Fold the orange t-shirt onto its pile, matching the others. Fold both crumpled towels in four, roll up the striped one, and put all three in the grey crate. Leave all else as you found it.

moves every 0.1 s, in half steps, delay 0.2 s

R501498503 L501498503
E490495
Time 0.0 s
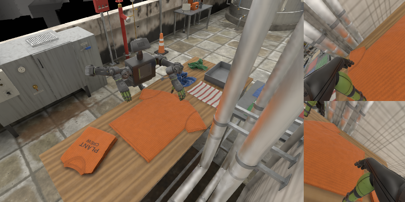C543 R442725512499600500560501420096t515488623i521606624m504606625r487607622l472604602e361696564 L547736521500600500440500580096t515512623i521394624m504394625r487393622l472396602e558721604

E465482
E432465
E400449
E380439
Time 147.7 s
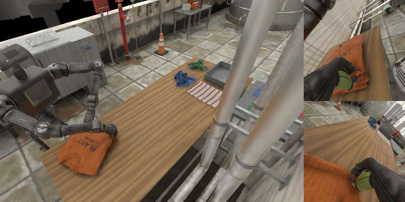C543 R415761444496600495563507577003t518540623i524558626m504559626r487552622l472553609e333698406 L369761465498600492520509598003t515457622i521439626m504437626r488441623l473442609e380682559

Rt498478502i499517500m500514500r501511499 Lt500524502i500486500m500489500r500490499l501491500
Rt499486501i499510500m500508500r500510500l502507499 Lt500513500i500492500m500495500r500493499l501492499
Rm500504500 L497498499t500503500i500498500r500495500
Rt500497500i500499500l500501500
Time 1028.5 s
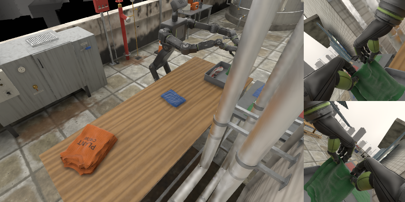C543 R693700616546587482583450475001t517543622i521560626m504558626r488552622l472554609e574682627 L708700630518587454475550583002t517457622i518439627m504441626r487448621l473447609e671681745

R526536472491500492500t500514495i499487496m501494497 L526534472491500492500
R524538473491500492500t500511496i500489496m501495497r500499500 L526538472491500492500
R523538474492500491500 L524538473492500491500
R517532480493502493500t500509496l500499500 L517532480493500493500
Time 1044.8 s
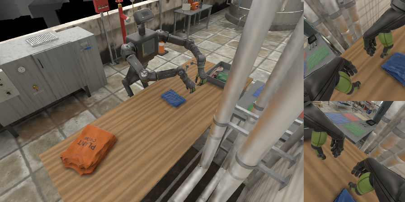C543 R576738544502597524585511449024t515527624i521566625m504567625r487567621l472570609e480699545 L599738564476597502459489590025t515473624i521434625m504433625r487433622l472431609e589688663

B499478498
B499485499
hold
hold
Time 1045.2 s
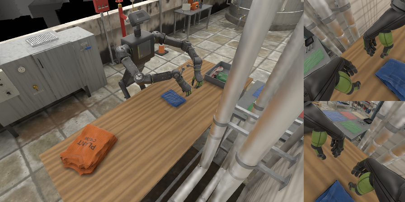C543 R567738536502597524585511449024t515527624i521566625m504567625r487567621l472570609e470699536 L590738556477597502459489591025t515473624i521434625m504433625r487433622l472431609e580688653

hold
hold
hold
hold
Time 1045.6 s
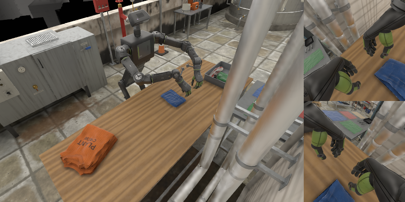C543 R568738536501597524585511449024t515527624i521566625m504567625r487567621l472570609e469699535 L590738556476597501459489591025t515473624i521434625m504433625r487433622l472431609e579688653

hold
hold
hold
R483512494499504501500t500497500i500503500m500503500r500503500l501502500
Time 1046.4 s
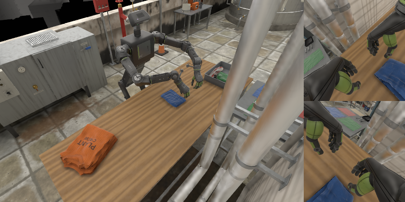C543 R562743533500598522583513445033t515523624i521571625m504571625r487571622l473573609e465702533 L590738556476597501459489591025t515473624i521434625m504433625r487433622l472431609e579688652

R472538492497506506500t500496500i500504500m500504500r500504500l500504500
R475542494497508508500
R477542497499508507500t500498500i500502500
R482542499499506507500
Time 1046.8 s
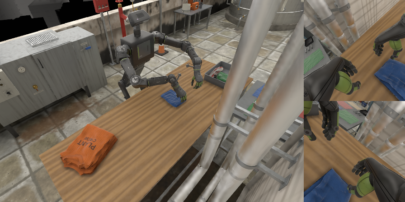C543 R556753531497598520579515440041t515519624i521575625m504575625r487576622l472578609e461706533 L589738556476597501459489591025t515473624i521434625m504433625r487433622l472431609e579688652

R482546499500506508500t500498500i500501500m500501500r500501500l500501500
R486548500500508508500
R487546501501508507500
R492526503501504504500
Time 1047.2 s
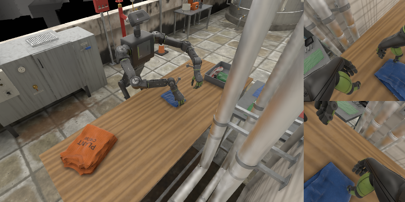C543 R553763530492598520574519436044t515517624i521576625m504576625r487577622l472579609e461709535 L589738556476597501459489591025t515473624i521434625m504433625r487433622l472431609e579688652

R496506501
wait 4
R497496500
hold
hold
hold
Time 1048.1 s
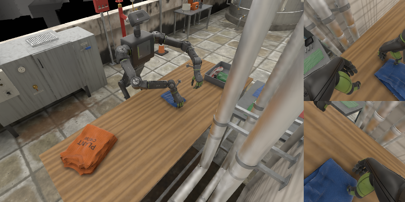C543 R552767530490597521573521435045t515517624i521576625m504576625r487577622l472579609e461711536 L589738556476597501459489591025t515473624i521434625m504433625r487433622l472431609e579688652

R499506499503500503500
R499514499506500506500t501502500r500499500l500499500
R500514500506500506500t500501500i500499500m500499500
R500510500504500504500t500501500
R499504501
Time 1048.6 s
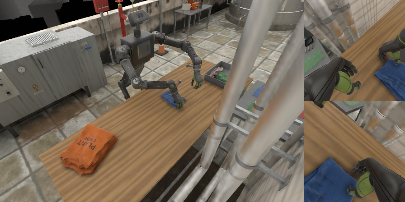C543 R552769530487596524572525436044t515517624i521576625m504576625r487577622l472578609e463711537 L589738556476597501459489591025t515473624i521434625m504433625r487433622l472431609e579688652

hold
hold
hold
R496502501494500494500t500501500r500496500l500496500e492500494
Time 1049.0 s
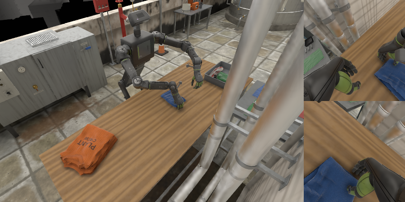C543 R552770530486596525572527436043t515518624i521575625m504576625r487576622l472578609e464711538 L589738556476597501459489591025t515473624i521434625m504433625r487433622l472431609e579688652

R493504504489500489500t501507499i500497500m500499500r500495500l500495500
R493502504490500490500t501516497i499492499m500497500
R493502504494500494500t502519496i499491498m500496499r500497500l500497500
Rt502524493i499488497m500493498r500497500l500497500
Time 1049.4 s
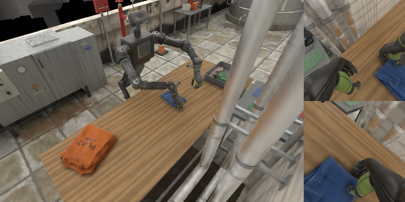C543 R551771531491598520573520435039t515520624i521574625m504575625r487572622l472574609e461711537 L589738556476597501459489591025t515473624i521434625m504433625r487433622l472431609e579688652

R496502501501500501500t502523492i500488497m500492498r500496500l500496500
R496502501503500503500t502518494i500490498m500493499r500496500l500496500
R494500503504500504500t501514495i500490498m500493499r500496500l500496500
R494500503504502504500r500496500l500496500
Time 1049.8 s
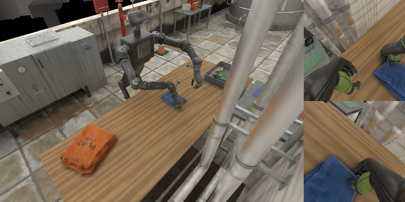C543 R551771531492598520573519435010t517541620i521563623m504567623r487567622l472569609e460712536 L589738556476597501459489591025t515473624i521434625m504433625r487433622l472431609e579688652

R494502503504502504500i500489497m500494499r500496500l500496500
R493502504506500506500t501511496r500496500l500496500
R494502506506500506500t501513495i500489497m500494499
R494504506507500507500t501516494i500487497m500494499
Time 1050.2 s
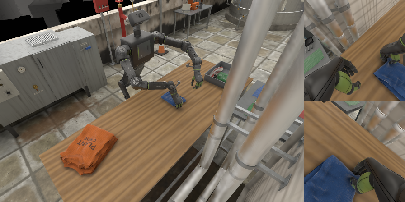C543 R550770532489597523572524435007t517541620i521563624m504564624r487563622l472564609e461711536 L589738556476597501459489591025t515473624i521434625m504433625r487433622l472431609e579688652

R493504504506500508500t501517493m500494498r500498500l501499500
R493504504507500510500t501518492i499486496m500493498r500497500l501498500
R493504504510500510500t501519492i499485495m500492498l500497500
R493504504510500510500r500497500
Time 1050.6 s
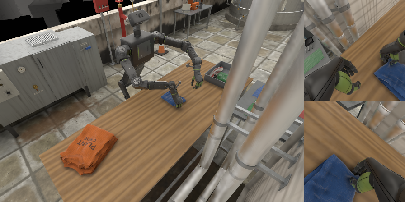C543 R550770532484595527571530436006t517541621i521562625m504563624r487560622l473562609e463710537 L589738556476597501459489591025t515473624i521434625m504433625r487433622l472431609e579688652

R493504504511500511500t502520491i500485495m500493497l500498500
R493506504513500513500t502521490i500484494m500492497r500497500
R493506504511500511500l500499500
R493504504506500508500i499484495
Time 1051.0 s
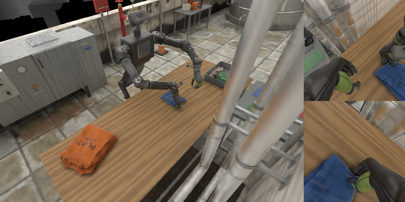C543 R549770533478591534568539439005t517541622i521561625m504561625r487558622l472559609e466709538 L589738556476597501459489591025t515473624i521434625m504433625r487433622l472431609e579688652

Rl500499500
Rt501522490
Ri500484494m501492497r501498499l500499500
Rt502523489l500499500
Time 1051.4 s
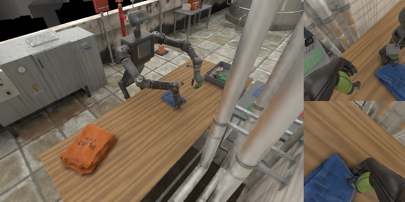C543 R549770533474589537567544440005t517540622i521560625m504560625r487556622l472558609e469708540 L589738556476597501459489591025t515473624i521434625m504433625r487433622l472431609e579688652

hold
R494504503503498500500t501524489 L497498500t500501500i500498500m500498500r500498500l500498500
R493500504504496496500i498484494 L492504500501498499500
R493498504507494490500l500499500 L486512500501494499500t500502500i500497500m500497500r500497500l500497500
R494496503508492486500i499483494m500492497r500498500 L482516499501492499500t500502500
R494496500510492484500 L482514496501492499500t500503500i500497500m500498500r500498500l500498500
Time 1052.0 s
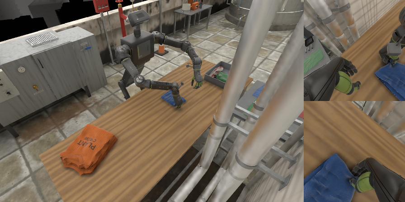C543 R549770533476589538569543442005t517541622i521561625m504560625r488556622l472557609e467709539 L589739556477597502458488590028t515474624i521432625m504432625r487431622l472429609e579688652

R494494500511492486500 L482516496501494499500i500498500l500498500
R496492501510492487500i499482493m500491496 L482518496504494499500t500503500i500498500m500498500r500497500l500497500
R496494501508492486500l500499500 L480520494504494499500
R497494500508492486500t501524488r500499500 L480520494501494499500t500503500i500497500m500497500r500497500l500497500
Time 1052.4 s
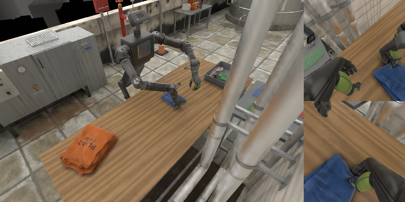C543 R549769533483588544577539450004t518541622i521561626m504559625r488555622l472556609e462711537 L585743555477597502453487587033t515477624i521429625m504429625r487429622l472427609e578690651

R497492500508492486500 L479522493501492499500i500498500
R496492501510492484500t501524489 L479522493501492499500t500503500i500497500m500497500r500498500l500498500
R494494500510492484500 L479522493501494499500
R497494500508492486500 L477522492503494497500r500498500l500498500
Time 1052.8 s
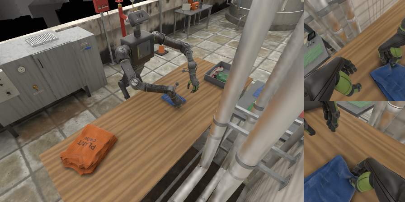C543 R549768533490587548584534457004t518541622i521561626m503559625r488554622l472555609e458713536 L581748553478598503448486584039t515480624i521426625m504426625r487425622l472423609e576692649

R497496500506494489500i499481493r500499500 L479524490504494499500i500499500
R497494500504494490500 L479524490506492500500t500501500i500499500m500499500
R499494501503494492500t501524488 L477526489506492500500
R497496500504494493500l500499500 L476528487506494497500t500502500i500499500m500498500r500499500l500499500
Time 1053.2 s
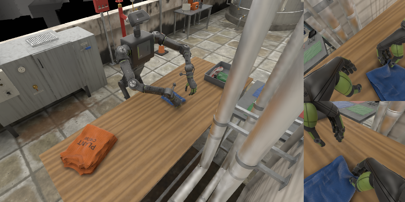C543 R548767533495585553589528463003t518542622i520561626m503559625r488553622l472555609e455715536 L577754551479598504444484582042t515482624i521424625m504425625r487424622l472421609e574695645

R497496500504494493500 L475530486506494497500
R499496499503494492500 L473532484504492499500i500499500r500499500l500499500e480506463
R499496499503494492500 L472532483504492499500e477508463
R499496501503496492500 L475528483504494499500
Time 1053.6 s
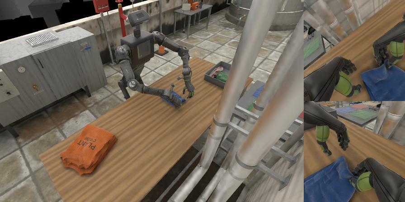C543 R549767533498584555592523469003t518542622i520561626m503558625r488553622l472554609e455716537 L572761548479598508440481578045t514483624i521423625m504423625r487423622l472421609e570697638

R499496501503498494500 L483518492503496500500
hold
L500498503
hold
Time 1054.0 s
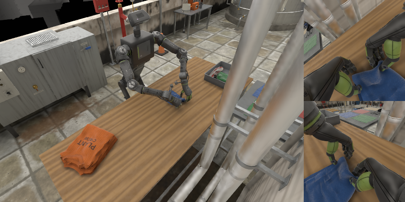C543 R548766532501582557594519471003t518542622i519561626m503558625r488553622l472554609e454717537 L568766545479597509436479574046t514484624i521423625m504422625r487422622l472420609e567699634

hold
hold
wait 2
L500498503
hold
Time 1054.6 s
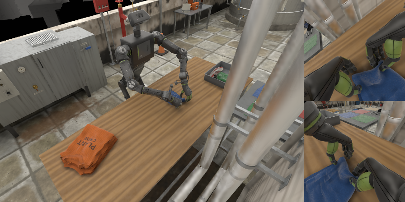C543 R549766532500582557594519471003t518542622i519561626m503558625r488553622l472554609e454717537 L568766545479597509437480575046t514484624i521423625m504422625r487422622l472420609e567699634

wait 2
L496506499501500501500t501501500i500499500m500499500r500499500l500499500
L492514497
L492516497503500503500
L496512499503500503500m501501500
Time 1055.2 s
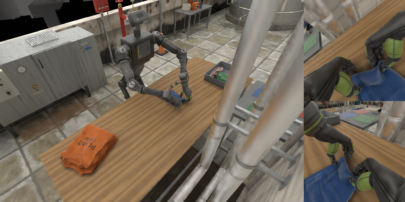C543 R549766532500582557594519471003t518542622i520561626m503558625r488553622l472554609e454717537 L567768544479597510437479574047t515484624i521422625m503422625r487422622l472420609e566700633

L499508499503500503500
L499506501503500503500
L499502501503500503500
Lt500499500
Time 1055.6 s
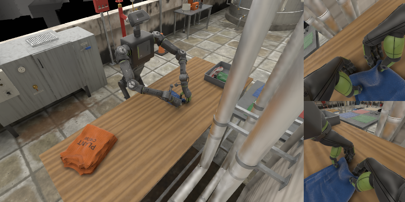C543 R549766532500582557594519471003t518542622i519561626m503558625r488553622l472554609e454717537 L567771544476596512437475574047t515484624i521422625m504423625r487422622l472419609e564701631

hold
Lm499499500
hold
L500500503
L500502503
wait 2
L497502506494500494500t500499500i500501500r500504500l500504500
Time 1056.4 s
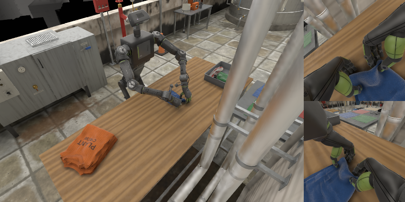C543 R548766532500582557594519471003t518542622i519561626m503558625r488553622l472554609e454717537 L567771544476596513438474574046t515484624i521422625m504423625r487422622l472419609e564701631

L496504507489500489500t500493499i500503499m500501500r500506500l500506500
L496504507490500490500t501484498i499508499m501503500
L496504507494500494500t501481497i499509499m501505500r500503500l500503500
L496504507t502475494i499513498m500507499r500503500l500503500
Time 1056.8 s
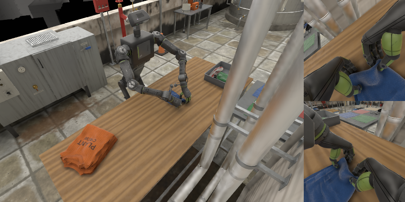C543 R549766532500582557594519471003t518542622i519561626m503558625r488553622l472554609e454717537 L567772544481598508437481575043t515482624i521424625m504424625r487426622l472424609e565701633

L497504506501498501500t502476492i500513497m500509498r500505500l500505500
L499504504503498503500t501483495i500510498r500506500l500506500
L499504504503500503500t501492498i500506499m500505500r500506500l500506500
L497502506503500503500t500497500i500504500
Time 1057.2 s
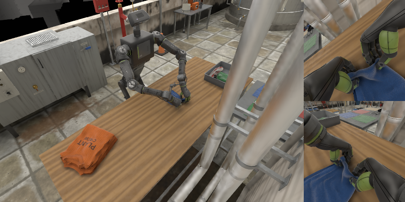C543 R548766533500582557594519471003t518542622i519561626m503558625r488553622l472554609e454717537 L566772544481598507436482575012t517461620i521436623m504432624r487431622l472429609e566702634

L497502508504500504500t500499500r500503500l500504500
L494504508504500504500t500499501m500503500r500503500
L494504508506500503500t500498500m500504500r500503500l500503500
L496504507507500504500t500495499i500506499
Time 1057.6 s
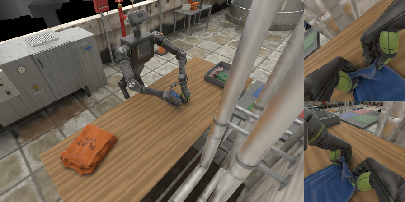C543 R549766532500582557594519471003t518542622i519561626m503558625r488553622l472554609e454717537 L565772545478597510437479574011t517461621i521437624m504434624r487437622l472435609e566702634

L496504507506500506500t500492497i500508498m500505498r500502500l500502500
L496504507506500506500t501487495i500510497m500506498
L496504507507500507500t501483493i500512496m500507498r500502500
L496504507508500508500t501481492i500513496m500507498l500501500
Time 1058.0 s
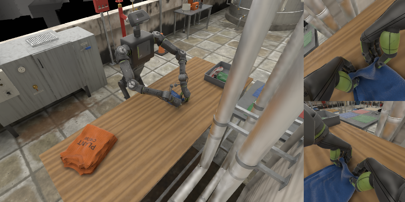C543 R549766532500582557594519471003t518542622i519561626m503558625r488553622l472554609e454717537 L565772546475596513438473573009t517461621i521438624m504436624r487439622l472438609e565701633

L496504507508500508500t502480491m500508497
L494504506511500508500t502480491i499514496r500502500l500502500
L494504506513500510500t502479490i499514495m500508497
L496504507511502511500i499514495l500502500
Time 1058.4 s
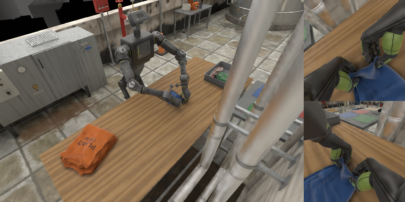C543 R549766532500582557594519471003t518542622i519561626m503558625r488553622l472554609e454717537 L564772546469593519439465571007t517460622i521439624m504438624r487441622l472439609e563701630

L496504507511502511500t502478490i499515495m501508498r500501500
L497502506507500507500
Lr500501500
Lt502477489m500508497r500502500l500501500
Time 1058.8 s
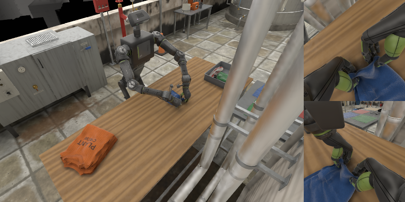C543 R549766532500582557594519471003t518542622i519561626m503558625r488553622l472554609e454717537 L564772547463589526442456569006t517461622i521440625m504439624r487443622l472441609e560701626

Li500515494
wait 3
R500496503500500503500 L497498506500502503500
R499494504500498506500 L497492506497506506500l500501500
R499490504500498508500 L497484506494510508500
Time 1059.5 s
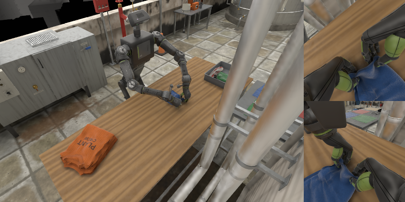C543 R548766532500582557594519471003t518542622i519561626m503558625r488553622l472554609e454717537 L564772547463589526443456569006t517461622i522440625m504440624r487444622l472442609e560701626

R499488504500500511500 L496476507493512510500
R499486504500500511500i500480493 L496472507493512510500t500483493i499511496m500506498
R497484506499498513500m501491497 L499470507493512510500t499491497i499507498m500503499
R497480508497498511500t501525488 L494468506492512511500t499492498i499506499e513488510
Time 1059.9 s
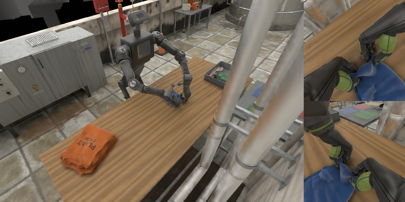C543 R548765533493582557592527472003t518541623i519561626m503558625r488553622l472554609e457714536 L563768548459587525452455575005t518461622i522441625m504440624r487445622l472443609e563700629

R497476508494498511500i501480492r500499500 L494468508490510510500i499507498e516490516
R496472507494498511500t501526487m501491496l501499500 L494466508492510508500t499490497m500504499
R494470508494498511500e511476492 L493468510492510508500r500501500l500501500
R494470508493500510500e508476489 L493466510490510510500
